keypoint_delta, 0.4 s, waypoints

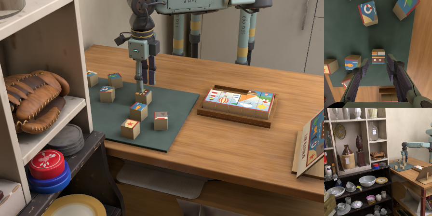R -59 578 1104, 0 100 0, 38 0 93, 46. Base. Camera 657, 0 52 86, 100 1 0

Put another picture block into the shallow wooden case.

R503520500499500500499501500 B500500500
